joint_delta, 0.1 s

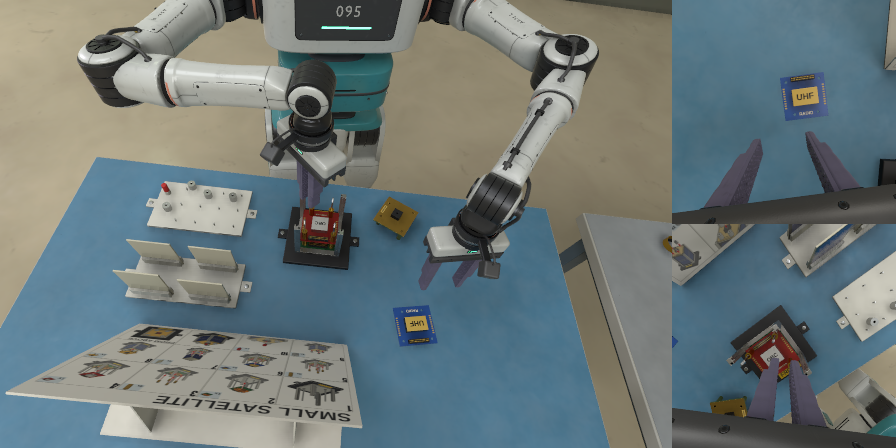R joints 93 30 -83 104 -85 97 131, 424 -93 1013, 0 0 -100, -83 -56 0, 16. L joints 97 24 -107 69 97 -75 44, 597 163 935, 10 0 -99, -1 -100 0, 62. Torso joints 388. Base. Camera 834 -138 1603, -50 13 -86, 12 99 8

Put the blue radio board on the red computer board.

R496572503499497508427500 L462410507360492524457500
